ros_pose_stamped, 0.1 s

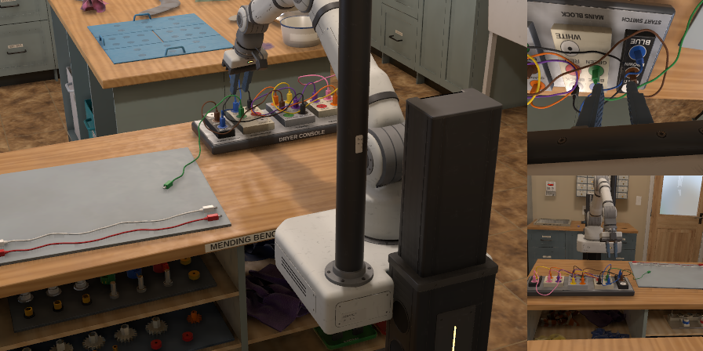R 783 66 168, 35 8 -93, -20 98 1, 26. Base. Camera -1238 728 937, 85 -30 -44, -35 -94 -2
pose: {position: {x: 0.7829, y: 0.0662, z: 0.1677}, orientation: {x: -0.098, y: 0.978, z: 0.024, w: 0.184}}
gripper: {position: 0.0262}
base: {forward: 0.0000, left: 0.0000, turn_left: 0.000}

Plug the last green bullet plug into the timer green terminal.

pose: {position: {x: 0.7502, y: 0.1124, z: 0.1736}, orientation: {x: -0.013, y: 0.997, z: 0.002, w: 0.070}}
